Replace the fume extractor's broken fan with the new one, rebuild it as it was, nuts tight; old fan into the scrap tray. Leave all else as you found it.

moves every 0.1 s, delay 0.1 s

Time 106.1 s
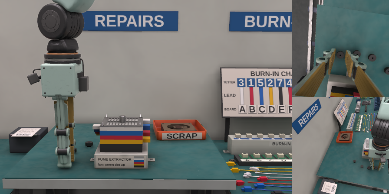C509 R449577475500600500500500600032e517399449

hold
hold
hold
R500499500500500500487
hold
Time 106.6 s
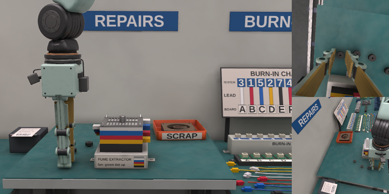C509 R449577475500600500500500600032e517399449

hold
hold
hold
hold
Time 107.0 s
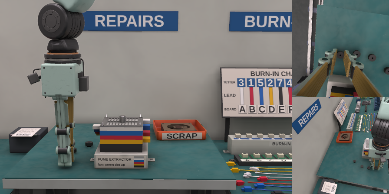C509 R449576475500600500500500600022e517399449

R500496500500499500500
R500488500500498500500
R500478500500494500500
R500471500500488500500
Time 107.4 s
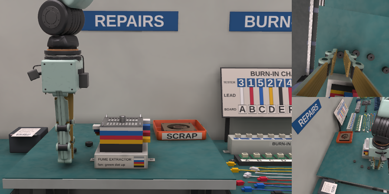C509 R449573475500600500497500600022e518397449

R500467500500484500500
R500466500500483499500
R500467500500483499500
R500467500500483499500
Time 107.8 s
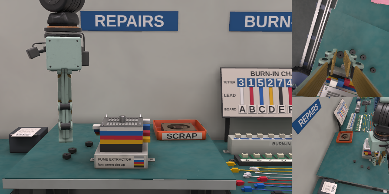C509 R449559475499600500474499597022e523388446

R503467500500483499500
R509470499499483499500
R517476499499483499500
R525483498500483499500
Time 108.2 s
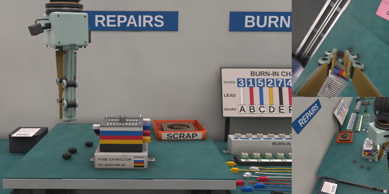C509 R452546475500600500450500587022e529379444

R531490498500483499500
R533496498500483499500
R533501498499483499500
R531505498499484499500
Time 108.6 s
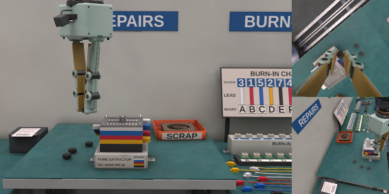C509 R465542474499600500429499571022e538370443

R523509499500487499500
R512512499500492498500
R503510500500496498500
hold
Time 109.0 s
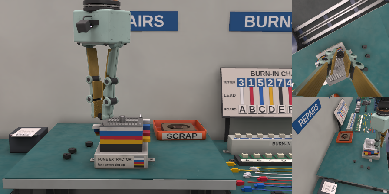C509 R473546473500600500418500558022e541368445

R500500500
hold
hold
R500501500
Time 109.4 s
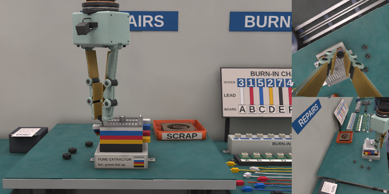C509 R473546473500600500418500557022e540369445

R500503500
R499504500
R499504500
R500504500
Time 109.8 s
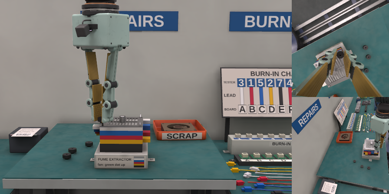C509 R473548473500600500418500557022e539369445

R500506500
hold
hold
R500502500500517500500
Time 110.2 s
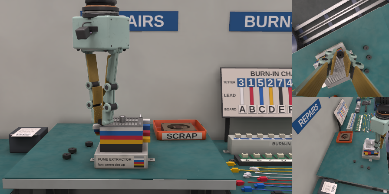C509 R473549473500600500418500557022e538370445

R500502500500535500500
R500502500500542500500
R500502500500539500510
R500502500500524500505
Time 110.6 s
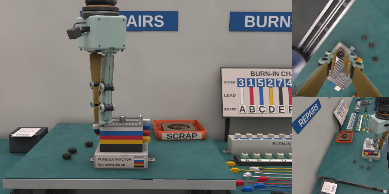C509 R473549473500600500454500589022e538370445

R500502500500509500500
hold
hold
hold
R498500500
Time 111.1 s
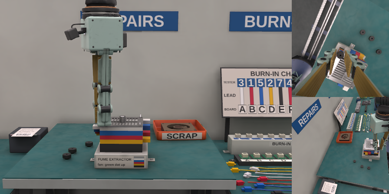C509 R473549473500600500467500595028e538370445

R494499498
R490498496
R493498494
R499500495
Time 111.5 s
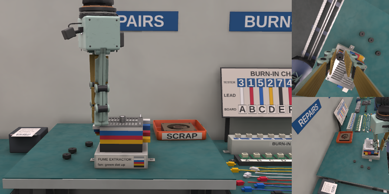C509 R471549472500600500467500594028e537371445

R507500499
R513500502
R517500503
R516500504
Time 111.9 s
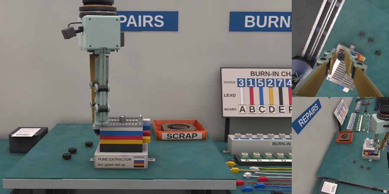C509 R472549472500600500467500594028e538370444

R509500507
R502500508
R492501504
R487501498
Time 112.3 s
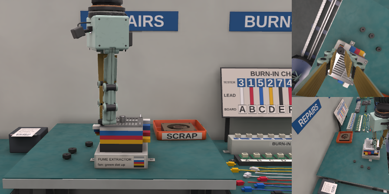C509 R476549475499600500467500594028e540369447

R483501497
R485501496
R492501494
R499501493
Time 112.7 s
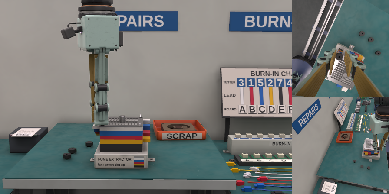C509 R471549473501600499467501594028e537372445

R508500496
R512499501
R516499504
R515499504
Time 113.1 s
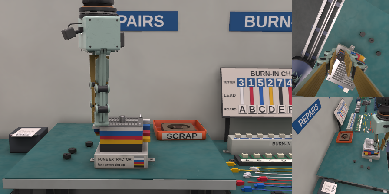C509 R472549472500600500467500594028e538370445

R509499506
R501499508
R493499505
R487501499
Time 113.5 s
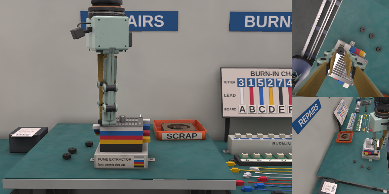C509 R476549475500600500467500594028e540369447

R483501497
R484501496
R492500494
R499500493
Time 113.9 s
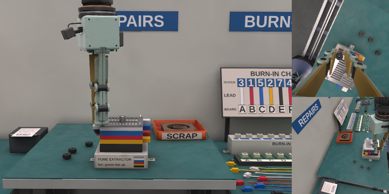C509 R471549473501600499467501594027e537372446

R508500496
R512500501
R517500503
R515500504
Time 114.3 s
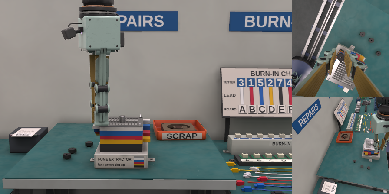C509 R472549472500600500467500594027e538370445

R509500506
R501500508
R493500505
R488501499
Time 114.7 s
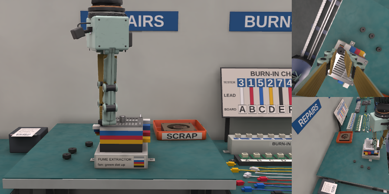C509 R476549475499600500467500594028e540369447

R484501496
R483501497
R489500499
hold
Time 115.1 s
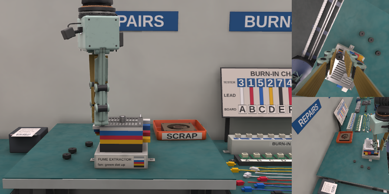C509 R470549473501600499467501594028e537372446

hold
hold
R500500498
R503500494
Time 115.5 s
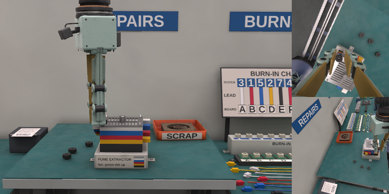C509 R470549473501600499467501595028e537372445

R508500496
R513500501
R516500503
R515500504
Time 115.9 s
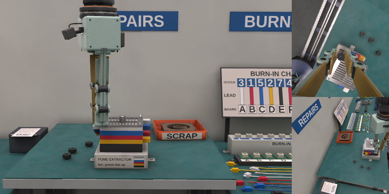C509 R472549472500600500467500594028e538370445

R509500506
R502500508
R493501505
R487501499
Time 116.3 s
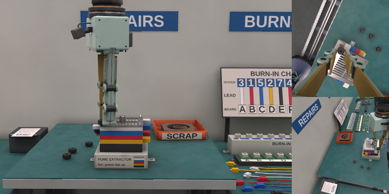C509 R476549475499600500467500594028e540369447

R482501496
R482501496
R490500494
R498500492
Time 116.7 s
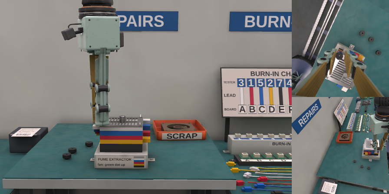C509 R471549473501600499467501594028e537372446

R506500496
R510500502
R509500504
R504500504
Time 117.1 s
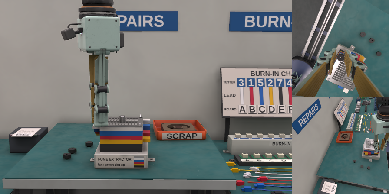C509 R472549472500600500467500594027e538371445

hold
hold
hold
R500500501500500500490
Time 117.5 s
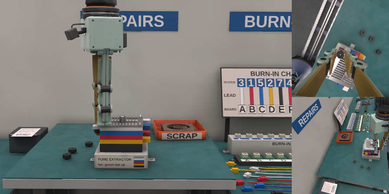C509 R473549473500600500467500594027e538370446

hold
hold
hold
hold
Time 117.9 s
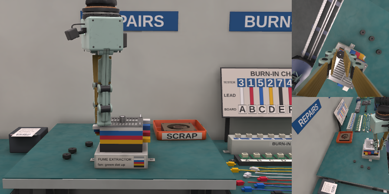C509 R473549473500600500467500594022e538371446

hold
R500499500500500500495
hold
hold
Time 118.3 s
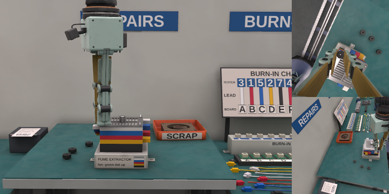C509 R473549473500600500467500594021e538370446

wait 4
R500498500500517500500
R500498500500533500500
R500498500500539500500
R500498500500540500500
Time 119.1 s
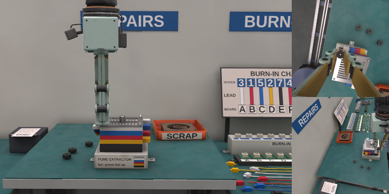C509 R473549473500600500498500600021e538370446

R500498500500540500500
R500498500500540500500
R500498500500541500500
R500498500500541500500
